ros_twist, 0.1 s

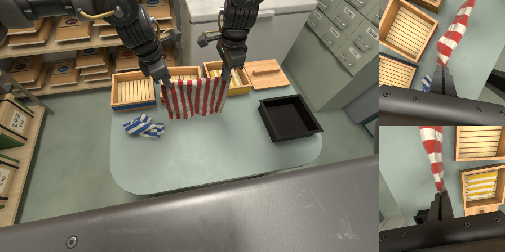R 529 -212 237, 0 0 -100, 100 5 0, 2. L 529 -16 238, 4 -25 -97, -99 -16 0, 2. Camera 115 -12 674, 48 -9 -87, -18 -98 0

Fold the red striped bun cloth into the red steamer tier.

right_twist: {linear: {x: 0.015, y: -0.005, z: -0.046}, angular: {x: 0.00, y: 0.00, z: 0.00}}
right_gripper: {position: 0.002}
left_twist: {linear: {x: 0.006, y: -0.004, z: -0.054}, angular: {x: 0.00, y: 0.00, z: 0.00}}
left_gripper: {position: 0.000}
